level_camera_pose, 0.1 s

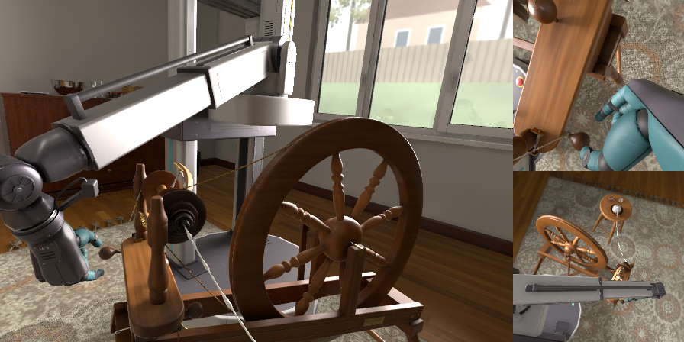R -288 310 493, 0 47 88, 26 85 -46, 20, tips 15 20 122, 16 76 123, 7 35 84, -9 31 75, -18 32 66. Camera 887, 2 23 97, 100 -7 0
R428578373500547588526585454020t500500500i500500500m500500500r500500500l500500500

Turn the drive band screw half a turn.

R426578370518554582533575443020i499499500m500501503r500500503l500500505
